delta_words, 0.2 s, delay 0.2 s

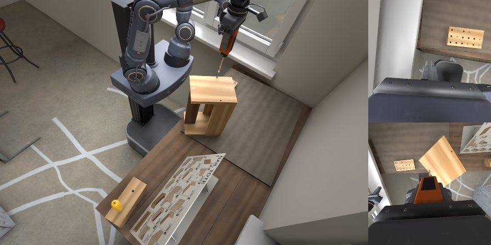R 210 472 670, 1 100 0, -56 1 -83, 42. L 334 757 1079, 28 94 -19, -54 0 -84, 0. Base. Camera 970, 8 84 53, 100 -9 0

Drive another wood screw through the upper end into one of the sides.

R down 9 tipaway 0 close 10 L right 0 B500500500
